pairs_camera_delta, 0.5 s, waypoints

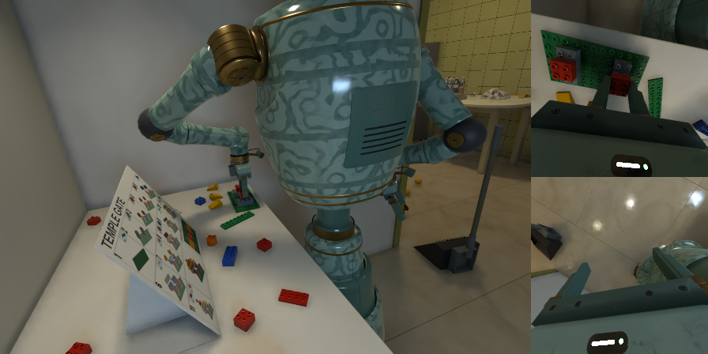R 502 118 985, 48 86 15, -44 39 -81, 110. L -83 57 1027, 8 93 37, 30 33 -90, 30. Base. Camera 1240, -8 -93 -37

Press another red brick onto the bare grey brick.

R: position x=+0 y=+0 z=+0 | L: position x=+1 y=+7 z=+3 rotation rx=+0.1 ry=+0.4 rz=+0.1 grip=-30 | base forward=+0 left=+0 turn_left=+0.0
